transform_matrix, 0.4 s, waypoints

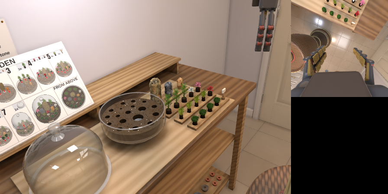R 188 -499 338, 0 1 -100, 8 -100 -1, 99. Camera 223 422 644, 38 -77 -51, -92 -39 -9
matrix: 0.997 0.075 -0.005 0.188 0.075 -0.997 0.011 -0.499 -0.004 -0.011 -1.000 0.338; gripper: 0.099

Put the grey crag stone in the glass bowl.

matrix: 0.981 0.195 0.000 0.331 0.195 -0.981 0.005 -0.526 0.001 -0.005 -1.000 0.266; gripper: 0.051
